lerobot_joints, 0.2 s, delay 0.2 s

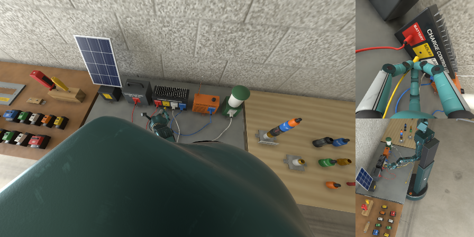R joints -65 -11 111 12 -53 73, 309 359 61, 76 44 -48, 64 -63 44, 1, tips 0 -11 152, 5 3 150, -9 5 152. Torso joints 696. Base. Head 41 64. Camera 76 41 769, 33 29 -90, 66 -75 0
{"j1.pos": -65.1, "j2.pos": -10.6, "j3.pos": 111.5, "j4.pos": 11.5, "j5.pos": -52.7, "j6.pos": 73.3, "grip.pos": 1, "thumb_x.pos": 0.0, "thumb_y.pos": -10.5, "thumb_z.pos": 152.4, "index_x.pos": 4.7, "index_y.pos": 2.7, "index_z.pos": 150.3, "middle_x.pos": -9.4, "middle_y.pos": 5.4, "middle_z.pos": 152.3, "t1.pos": 696.0, "forward.pos": 0.0, "left.pos": 0.0, "turn_left.pos": 0.0, "pan.pos": 41.4, "tilt.pos": 64.2}

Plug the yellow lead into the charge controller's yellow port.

{"j1.pos": -64.1, "j2.pos": -8.7, "j3.pos": 109.8, "j4.pos": 11.8, "j5.pos": -52.8, "j6.pos": 72.9, "grip.pos": 0, "thumb_x.pos": 0.0, "thumb_y.pos": -5.9, "thumb_z.pos": 150.1, "index_x.pos": 3.0, "index_y.pos": 2.3, "index_z.pos": 149.6, "middle_x.pos": -3.9, "middle_y.pos": 2.1, "middle_z.pos": 149.2, "t1.pos": 696.0, "forward.pos": 0.0, "left.pos": 0.0, "turn_left.pos": 0.0, "pan.pos": 41.4, "tilt.pos": 64.2}
